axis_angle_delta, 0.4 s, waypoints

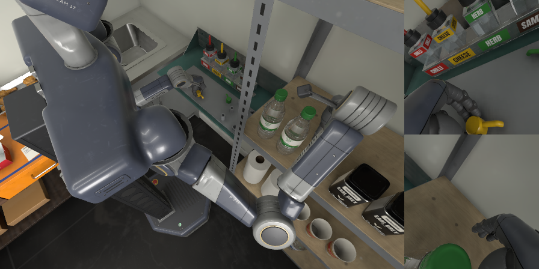R 493 -356 1230, 0 0 -100, 94 34 0, 96, tips 15 -12 123, 21 106 124, 4 106 125, -13 107 122, -28 104 102. L 395 188 937, 0 0 -100, -89 -47 0, 21, tips 15 -28 124, 24 -64 126, 6 -64 125, -10 -40 63, -21 -39 57. Base. Camera 59 -432 1744, 23 43 -87, 82 -57 -7

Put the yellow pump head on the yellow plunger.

right position: 0.0 0.0 0.0; rotation: -1.00 0.03 0.00 0.1
left position: 3.3 0.9 4.6; rotation: 0.01 0.00 -1.00 13.2; gripper: 0.6; thumb: 0.1 -1.6 -0.4; index: -0.2 0.9 -0.3; middle: -0.1 0.6 -0.3; ring: 0.0 0.0 -0.4; little: 0.0 0.0 -0.3
base: 0.0 0.0 0.0
